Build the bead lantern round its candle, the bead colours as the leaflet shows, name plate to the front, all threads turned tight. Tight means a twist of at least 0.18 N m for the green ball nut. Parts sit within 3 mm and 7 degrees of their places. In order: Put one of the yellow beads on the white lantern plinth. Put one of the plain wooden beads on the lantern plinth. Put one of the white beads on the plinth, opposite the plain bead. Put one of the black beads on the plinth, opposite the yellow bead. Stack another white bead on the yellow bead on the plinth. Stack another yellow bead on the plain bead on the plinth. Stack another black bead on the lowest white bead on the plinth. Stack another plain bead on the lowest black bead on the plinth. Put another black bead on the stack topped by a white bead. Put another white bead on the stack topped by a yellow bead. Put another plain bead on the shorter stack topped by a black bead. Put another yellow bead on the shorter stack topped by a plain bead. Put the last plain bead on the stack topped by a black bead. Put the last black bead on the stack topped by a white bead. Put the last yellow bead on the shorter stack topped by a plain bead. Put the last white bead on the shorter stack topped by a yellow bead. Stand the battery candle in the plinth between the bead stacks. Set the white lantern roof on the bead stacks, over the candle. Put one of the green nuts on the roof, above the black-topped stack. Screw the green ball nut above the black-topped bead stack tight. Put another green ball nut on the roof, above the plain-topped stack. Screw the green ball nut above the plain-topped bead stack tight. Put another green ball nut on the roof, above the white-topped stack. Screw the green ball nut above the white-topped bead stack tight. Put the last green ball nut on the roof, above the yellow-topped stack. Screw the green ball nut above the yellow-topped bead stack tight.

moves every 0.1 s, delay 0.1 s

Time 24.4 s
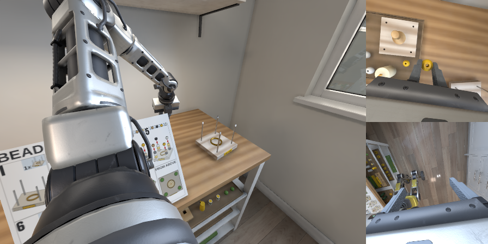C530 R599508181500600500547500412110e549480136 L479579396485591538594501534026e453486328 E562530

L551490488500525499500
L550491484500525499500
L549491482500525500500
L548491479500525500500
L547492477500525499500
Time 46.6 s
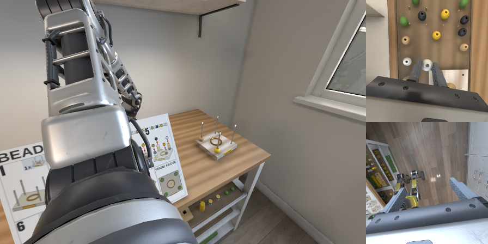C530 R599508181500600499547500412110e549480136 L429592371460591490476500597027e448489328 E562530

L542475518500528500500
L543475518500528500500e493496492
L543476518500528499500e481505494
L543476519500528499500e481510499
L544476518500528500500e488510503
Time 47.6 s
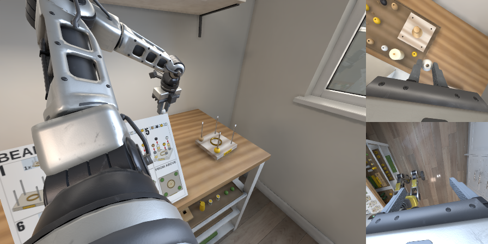C530 R599508181500600500547500412110e549480136 L478565390472591530575501566027e446488325 E562530

L549484508500529499500
L550485507500528499500
L552487505500528499500
L552489502500528499500
L552490500500528500500
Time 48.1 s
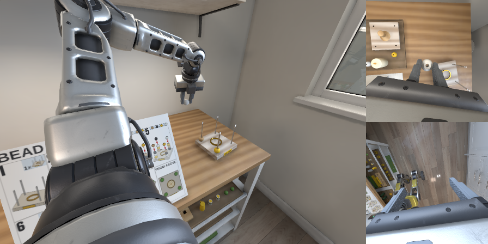C530 R599508181500600500547500412110e549480136 L509555394495592540599500512027e454491333 E562530

L553492498500528500500
L553495496500527499500
L553497493500526499500
L553499491500525499500
L552502489500524499500
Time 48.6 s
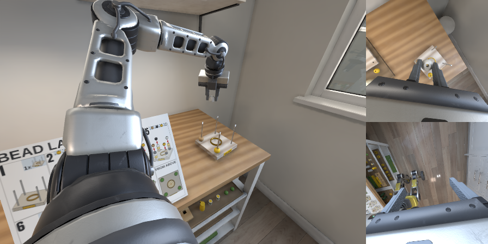C530 R599508181500600500547500412110e549480136 L535552392513592538594501466027e465493337 E562530

L548511488500523499500
L543521489500520499500
L532533492500515499500
L521541495500509500500
L511539497501505500500
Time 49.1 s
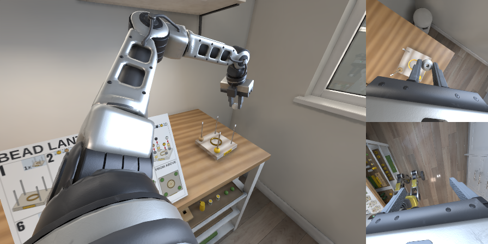C530 R599508181500600500547500412110e549480136 L560563386528592529573500431027e482499341 E562530

L504532498
L500522499
L499514500
L500507500
hold
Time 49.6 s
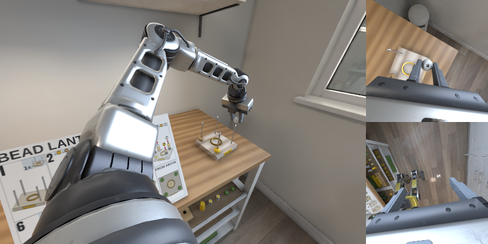C530 R599508181500600500547500412110e549480136 L562577386528591529571500429027e484502343 E562530

hold
hold
hold
L500503500
L500507500
L499510500
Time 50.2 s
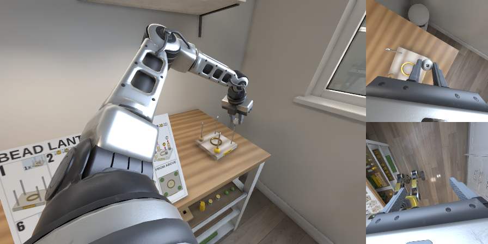C530 R599508181500600500547500412110e549480136 L562578386528591529571501429027e485502343 E562530

L500512500
L500519500
L500525501
L500530501
L500533500
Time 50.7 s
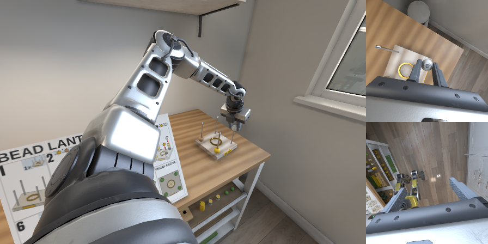C530 R599508181500600500547500412110e549480136 L562590386528591529571501429027e488506344 E562530

L499533500500501499500
L500531500
L500527500
L500521500
L500513500
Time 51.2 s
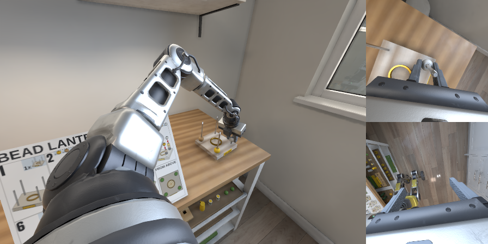C530 R599508181500600500547500412110e549480136 L562606386529591529570500429027e493513345 E562530

L500507500
L500504500
hold
hold
L499500500499500501512
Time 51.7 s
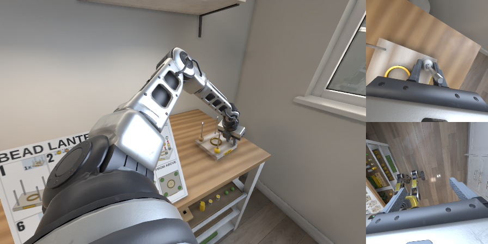C530 R599508181500600500547500412110e549480136 L562608386529591529570500429027e494514346 E562530

hold
L500500500500500500500
hold
L501496500
L501490500e495498501
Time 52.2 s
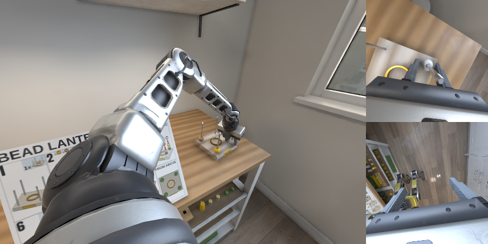C530 R599508181500600500547500412110e549480136 L562607386529592528570500429039e494514346 E562530

L500479500
L500466500
L498455500500499500500
L496449501500497500500
L488453504500493500503
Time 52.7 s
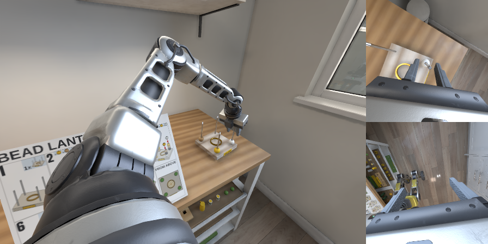C530 R599508181500600500547500412110e549480136 L561587386529591529572500430039e486505344 E562530

L478462507500488500500
L466476511500482501500
L456491515500476501500
L450501517500472500500e478494497
L448506517500471500500
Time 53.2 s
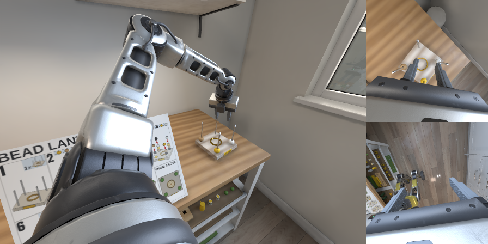C530 R599508181500600500547500412110e549480136 L544576392518591537590500456042e477498341 E562530

L448508515500472500500
L448507514500472501500
L447506513500471501500
L447507510500470501500
L447507506500471500500
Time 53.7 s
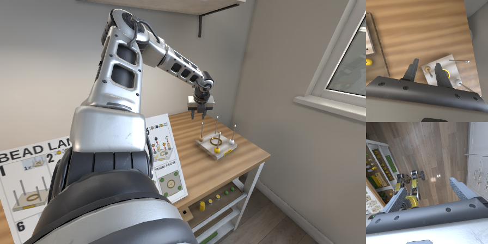C530 R599508181500600500547500412110e549480136 L512580400493591540599500516042e465496339 E562530

L447506503500471500500
L447506501500471501500
L447506498500470501500
L447505495500470501500
L448505491500471500500
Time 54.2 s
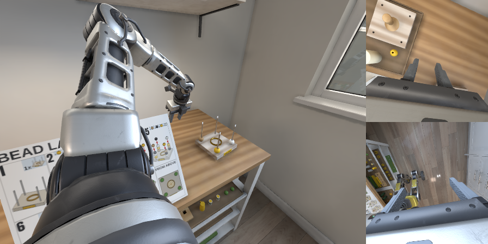C530 R599508181500600500547500412110e549480136 L485583400475591532578500563042e460495337 E562530

L448505488500471500500
L448505485500471501500
L449504483500472501500
L450504480500472501500
L451504476500472500500
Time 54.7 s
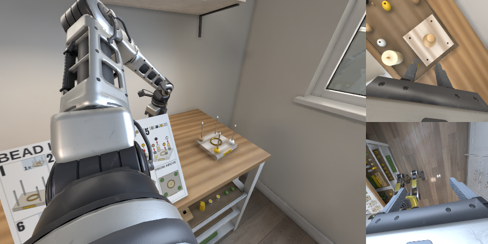C530 R599508181500600500547500412110e549480136 L454586391461591512528500596042e452492332 E562530

L453503474499473500500
L454503472499474500500
L455503470500475501500
L456503469500475501500
L457502468500475500500
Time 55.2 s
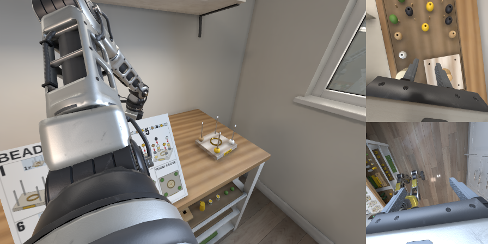C530 R599508181500600500547500412110e549480136 L428588375460591491478500597042e447489327 E562530

L457502468500475500500
L457502468499475500500
L457502468499475500500
L457503468500476501500e483505492
L460507470500478501500
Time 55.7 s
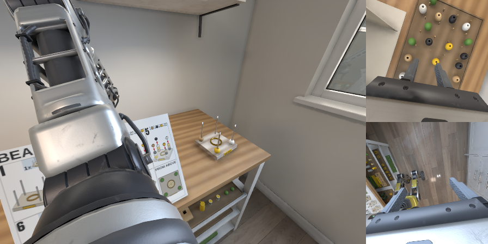C530 R599508181500600500547500412110e549480136 L406589358468591475438500579042e441489323 E562530

L466513474500481500500
L476520482500486500500
L487527490500492500500
L494526496500497501500
L498518499
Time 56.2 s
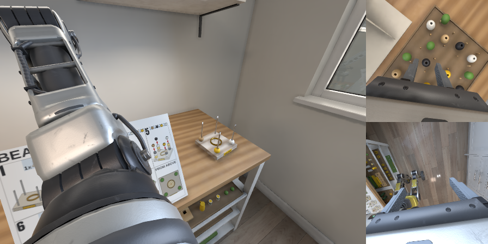C530 R599508181500600500547500412110e549480136 L393600348476591467419500559042e433496323 E562530

L500509500
L500503500500500500500
hold
hold
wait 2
L500506500
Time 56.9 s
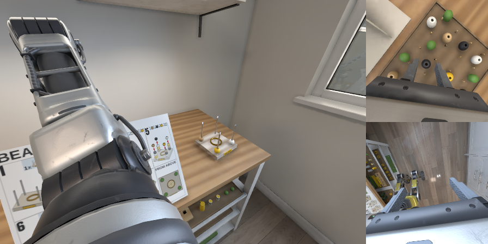C530 R599508181500600500547500412110e549480136 L392603348476591467419500559042e433500326 E562530

L500513500
L500517500
L500517501
L500513501
L500508500500500500470e497506501
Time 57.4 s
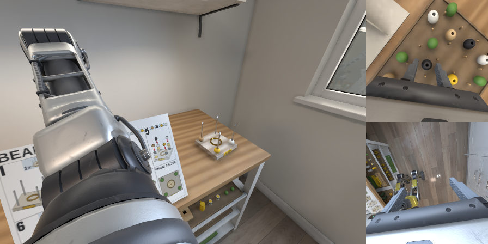C530 R599508181500600500547500412110e549480136 L392610348476591467419500559042e432504329 E562530

hold
hold
hold
L500499500
L500494500
L500486500
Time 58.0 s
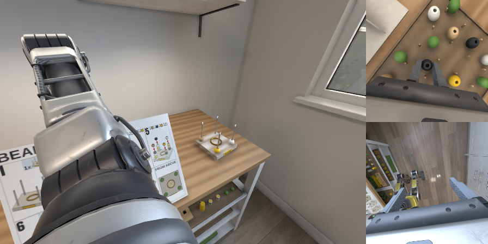C530 R599508181500600500547500412110e549480136 L392611348476591467419500559027e432505328 E562530

L501472501
L502460502500501500500
L505452505500503500500e506471482
L509450508499506500500e508471481
L514451513499508500500e512474484
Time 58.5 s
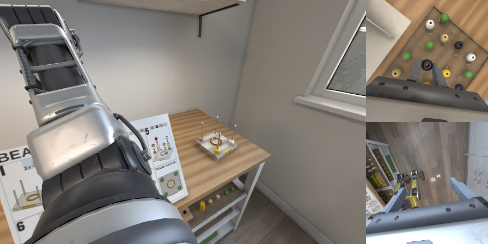C530 R599508181500600499547500412110e549480136 L394595349475591468421499561027e434494322 E562530

L519454518500511500500
L524459522500514499500
L527464526500517499500
L530469530500519500500
L533474533500520500500
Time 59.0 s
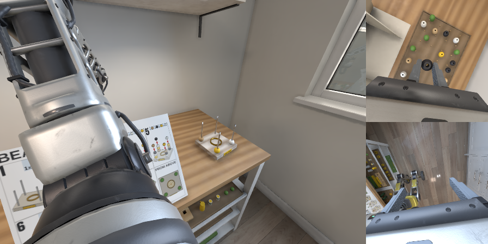C530 R599508181500600500547500412110e549480136 L405570360468591475438500578027e442482316 E562530

L536479534500521500500
L536481535500522500500e510500506
L536482535500522500500e507502507
L537483535500522500500e499506508
L538484534500523500500e490512509
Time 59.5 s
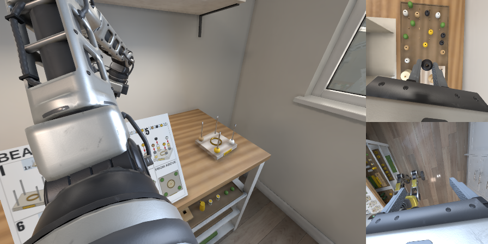C530 R599508181500600500547500412110e549480136 L425558379460591489474500597027e449480318 E562530

L539485532500523499500e489515511
L541485531500524499500e500511513
L543486529500525500500e510506513
L545489527501526500500
L547491525501526499500
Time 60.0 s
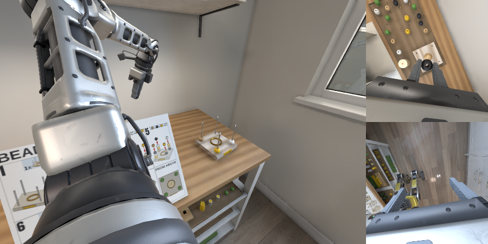C530 R599508181500600500547500412110e549480136 L447549397460591507520501598027e448486325 E562530

L548493522500527500500
L550494520500528500500
L552496517500528499500
L552498514500527499500
L552501511501528499500
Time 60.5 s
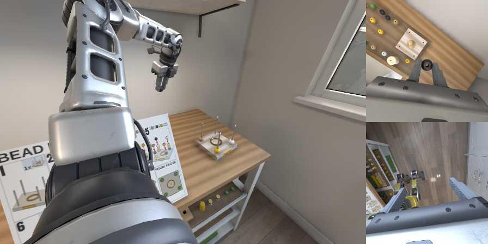C530 R599508181500600500547500412110e549480136 L477545409471591528570501571027e459488332 E562530

L553503509501528499500
L554504506500528500500
L554506503500528500500
L554508499500527499500
L553510497500527499500
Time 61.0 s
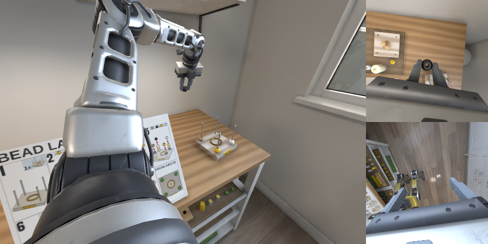C530 R599508181500600500547500412110e549480136 L504547413487591538595501530027e466491335 E562530

L553511495500527499500
L553513494500526499500
L550518493500524499500
L546524493500523500500
L536533495500518500500
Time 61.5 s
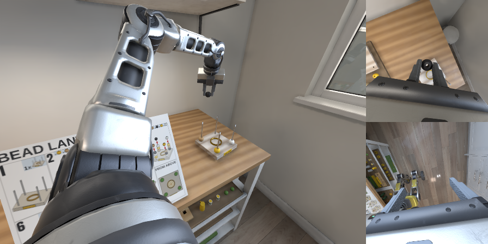C530 R599508181500600500547500412110e549480136 L533554410507591540598500481027e477495339 E562530

L525540497500513499500
L514539498500507499500
L506533499500503499500
L502523499
L500514499
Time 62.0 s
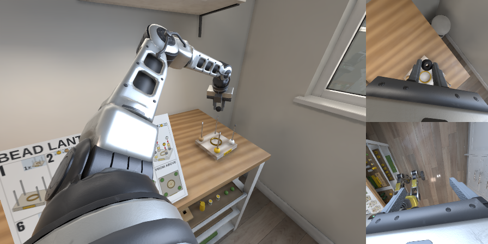C530 R599508181500600500547500412110e549480136 L546574408516591537592500460027e484504343 E562530

L499506500
hold
hold
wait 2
L500503500
L500507500
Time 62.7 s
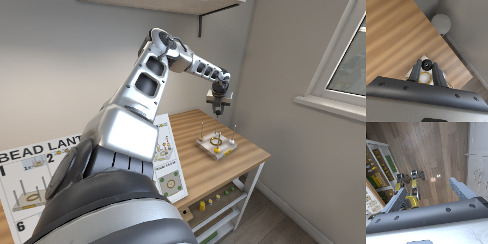C530 R599508181500600500547500412110e549480136 L546577408517591537592500460027e484504344 E562530

L500510500
L500512500
L500519500
L499526500
L500530500
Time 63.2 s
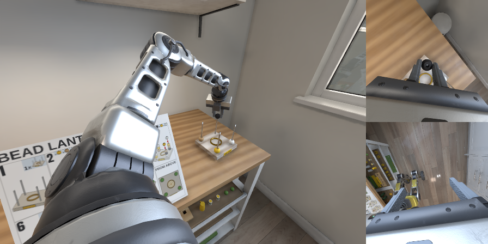C530 R599508181500600500547500412110e549480136 L546585408516591537592500460027e486508345 E562530

L500533500
L500533500
L500531500
L500526499
L500520499
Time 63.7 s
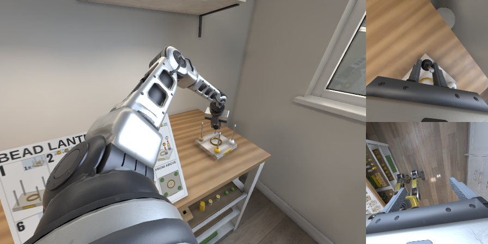C530 R599508181500600500547500412110e549480136 L546601408516591537592500460027e490514347 E562530

L500513500
L500509500
hold
hold
L500500500500500500512
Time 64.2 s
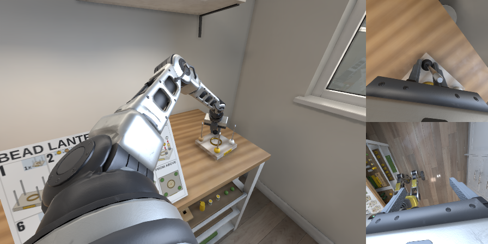C530 R599508181500600500547500412110e549480136 L546608408516591537592500460027e492517347 E562530

hold
hold
L500500500
L500499500
L500494500
L500486500
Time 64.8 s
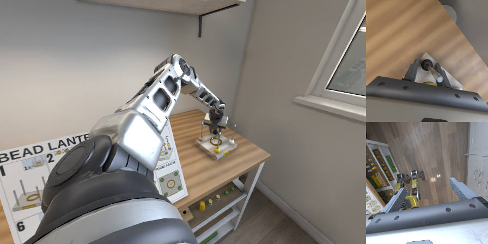C530 R599508181500600500547500412110e549480136 L546608408516591537592500460039e492517347 E562530

L500473500e489488499
L499461500
L496453500500502500500
L492450501500504501500
L485451502500507501500
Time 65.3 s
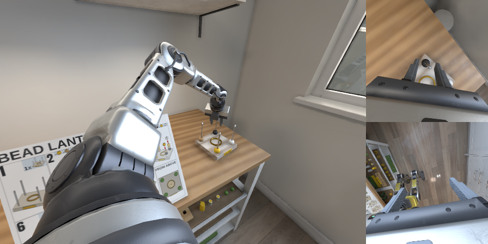C530 R599508181500600500547500412110e549480136 L545591408517591537591500459039e486510346 E562530

L477455502500510500500
L466467503499515500500
L457480504500520500500
L452496504500522500500
L450507503500523501500
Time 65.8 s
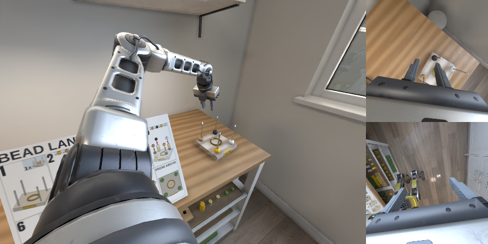C530 R599508181499600500547500412110e549480136 L530570409526591532578500438039e463507344 E562530

L455511501500521501500e461531497
L462511498500519501500e472516493
L464510495499519501500e479502490
L459510492499520500500e480494488
L454511490500522500500
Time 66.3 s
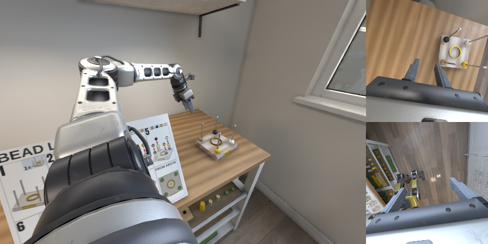C530 R599508181500600500547500412110e549480136 L504575408536591518544500410039e440517340 E562530

L452512485500524501500
L452513481500525501500
L453512477500526501500
L454512474500526501500
L456512471500525500500
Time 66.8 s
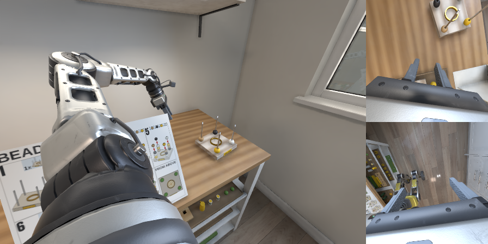C530 R599508181500600500547500412110e549480136 L481580400541591502504500400039e431515333 E562530

L458511469499525500500
L459510467499524501500
L461510466500524501500
L462510464500523500500
L463510462500523500500
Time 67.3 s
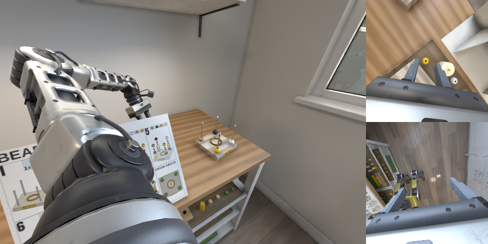C530 R599508181500600500547500412110e549480136 L458586382537591484459500409039e423513325 E562530

L465509461500523501500
L466509461499522501500
L470512464499519501500
L475517470500516500500
L484522480500511500500
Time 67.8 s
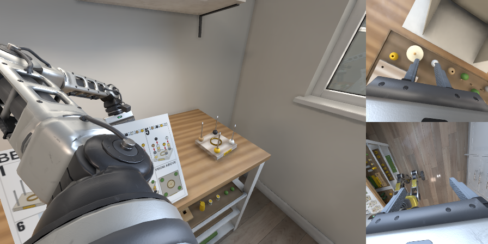C530 R599508181500600500547500412110e549480136 L439592361527591470426500433039e416510313 E562530

L492525490499505500500
L497521497
L499513500500500501500
L500506500
hold
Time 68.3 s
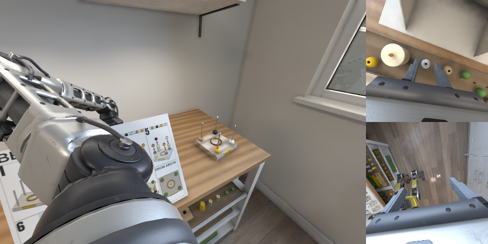C530 R599508181500600500547500412110e549480136 L434603355524591467419500441039e415513314 E562530

hold
hold
hold
L500506500
L500512500
L500516501
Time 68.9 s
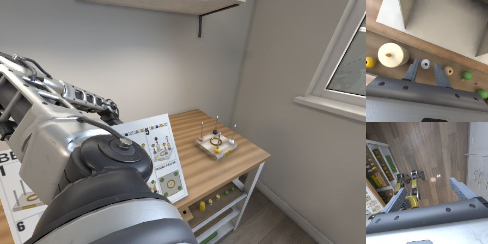C530 R599508181500600500547500412110e549480136 L434606355524591467419499441039e415515315 E562530

L499518501
L500514500
L500507500500500500473
L500503500
hold
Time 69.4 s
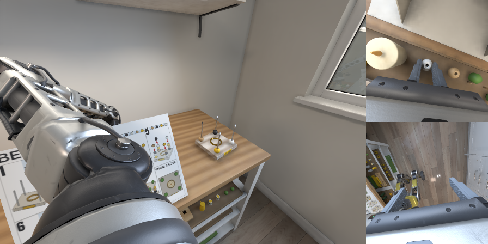C530 R599508181500600500547500412110e549480136 L434612356524591467419499441026e415517317 E562530

hold
L500500500
L500494500
L500486500
L500473500
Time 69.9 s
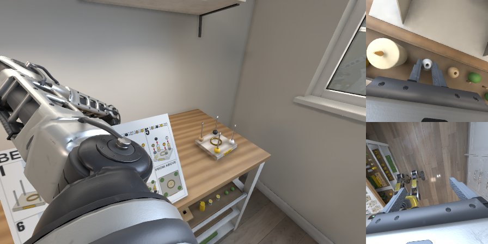C530 R599508181500600500547500412110e549480136 L434610356524591467419499441026e415517317 E562530

L502462501
L506456507500499499500
L513455514500498499500
L522464524500496500500
L529474532500494500500
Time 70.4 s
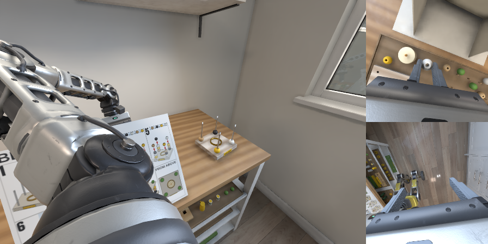C530 R599508181500600500547500412110e549480136 L438588360524592468421500439026e416509312 E562530

L535483536499493500500
L537488536500492500500
L539490534500491499500
L540489532500489499500
L543489529501487500500
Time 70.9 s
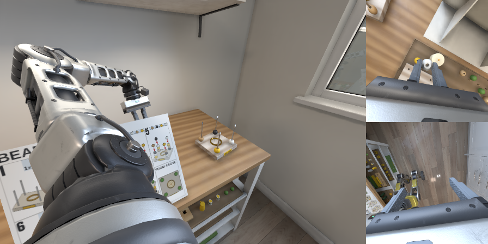C530 R599508181500600500547500412110e549480136 L458580379529591471431499428026e424512326 E562530

L545488525501485500500
L547487521501483500500
L549488516500482500500
L550488510500480499500
L550488505501477499500
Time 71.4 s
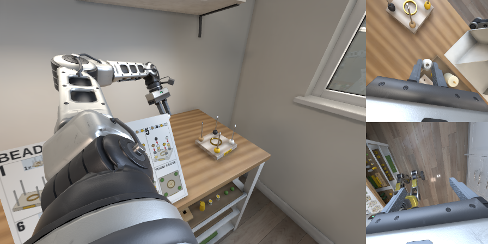C530 R599508181500600500547500412110e549480136 L483573391536592482456499410026e433517335 E562530

L551487498501476500500e505499503
L551488492500475500500
L549489487500474499500
L547489483500474499500
L545489479500474500500
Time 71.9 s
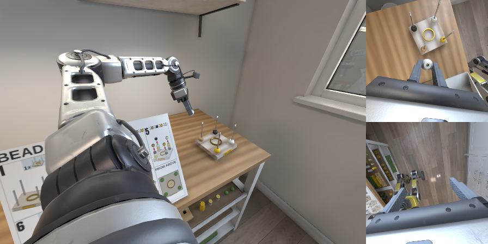C530 R599508181500600499547500412110e549480136 L511567387540592501502500400026e437515337 E562530

L544491476500473500500
L542493474500474499500
L538496473500476499500e529463494
L532507476500479500500e532465494
L525519481500484500500
